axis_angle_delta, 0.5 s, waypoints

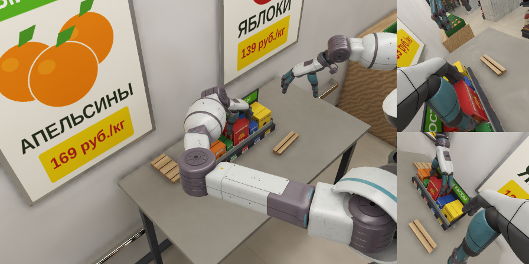R 618 -333 263, 0 0 -100, 88 47 0, 113, tips 22 -9 153, 34 124 154, 9 125 155. L 737 -78 151, -1 -3 -100, 0 100 -3, 93, tips 22 -2 153, 34 -115 155, 10 -115 155. Base. Camera -105 829 1338, 55 -44 -70, -66 -75 -5

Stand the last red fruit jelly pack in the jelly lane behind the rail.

right position: 0.0 0.0 0.0; thumb: 0.0 0.1 0.0; index: 0.0 0.1 0.0; middle: 0.0 0.1 0.0
left position: -0.1 -0.2 -2.7; rotation: 0.95 0.31 0.00 0.7; gripper: 7.8; thumb: 0.2 -1.6 0.1; index: 0.0 0.7 0.1; middle: 0.0 0.9 0.0
base: 0.0 0.0 0.0
